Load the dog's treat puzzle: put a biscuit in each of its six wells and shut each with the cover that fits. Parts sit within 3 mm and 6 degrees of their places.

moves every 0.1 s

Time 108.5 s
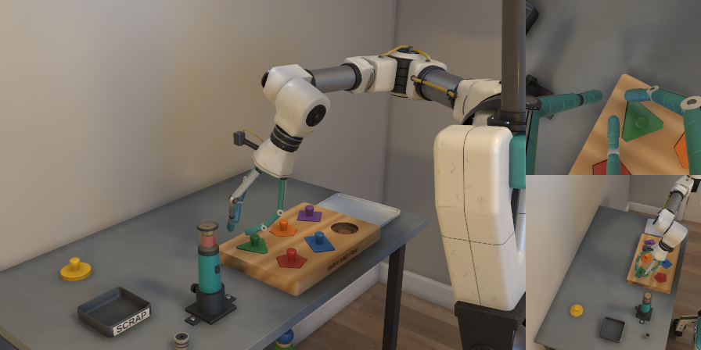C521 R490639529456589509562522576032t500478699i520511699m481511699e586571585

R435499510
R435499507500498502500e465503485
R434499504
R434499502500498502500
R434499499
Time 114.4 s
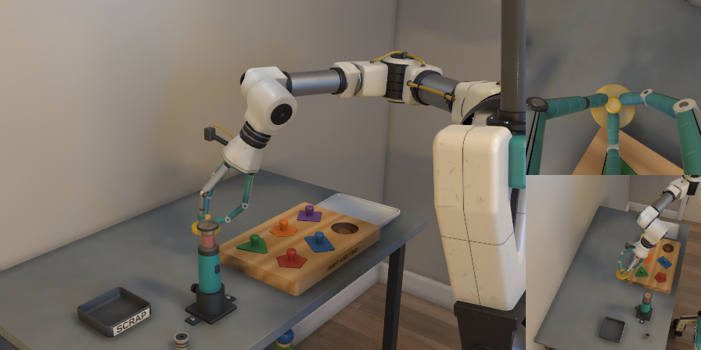C521 R477640541451587508556524579016t500487698i512507699m487507699e584574584

R569499515499501499500e566497517
R569499515
R568499515t500508498i488491495m513494495
R568499515
R568499515
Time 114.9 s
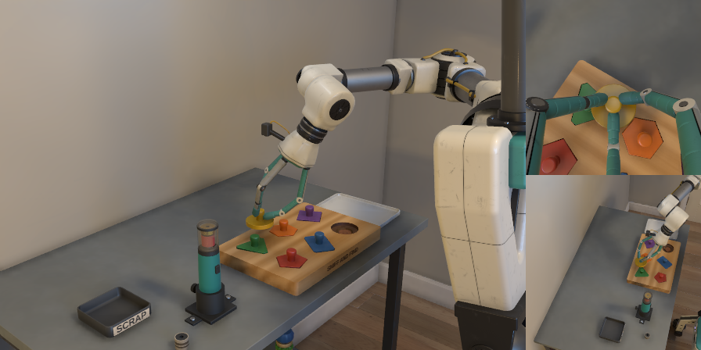C521 R506640548451587507557525578016t500486699i512507699m488507698e613574590

R568499516501501499500
R568499516
R568499515t500509497i487493495
R568499515
R566500515
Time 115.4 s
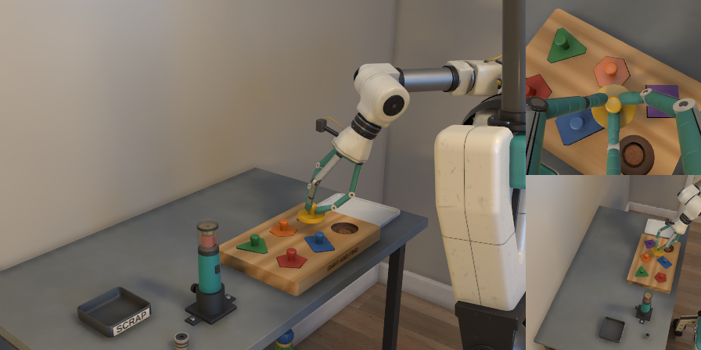C521 R535640555452587508558524578016t500486699i512507699m488508698e648575585

R560504513
R550509510500501499500
R534515507m511493495
R519517503
R508513501
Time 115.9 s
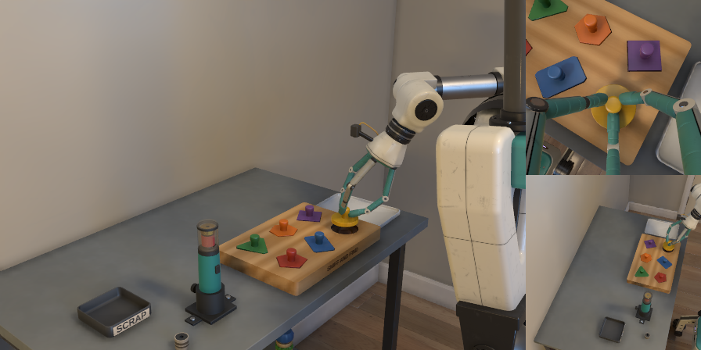C521 R552645559452587509558524578016t500486699i512507699m487507698e673575572

hold
hold
hold
hold
R498501498
R497503498
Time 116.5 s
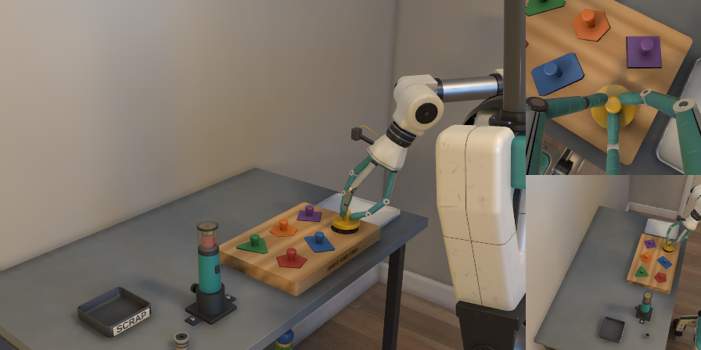C521 R552647560453588509558524578016t500486699i512507699m487507698e673575572

R497504498
R499504498
R500504499
R500505499
R500505499
